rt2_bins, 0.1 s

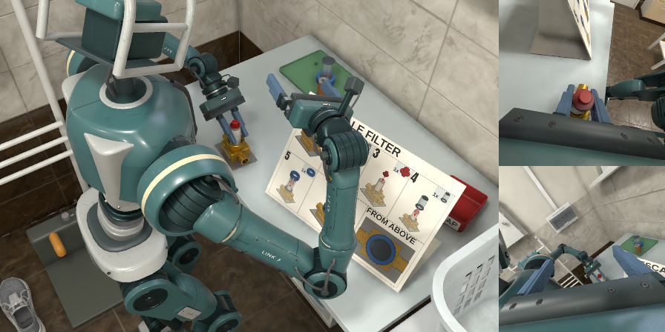R 324 -160 448, 21 97 -12, 91 -24 -33, 110. L 321 84 83, 9 -74 -67, -99 -12 0, 29. Base. Camera -161 -798 1134, 33 56 -76, 87 -50 0

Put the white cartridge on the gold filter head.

0 128 128 128 128 128 128 0 128 128 127 128 128 128 210 128 128 128
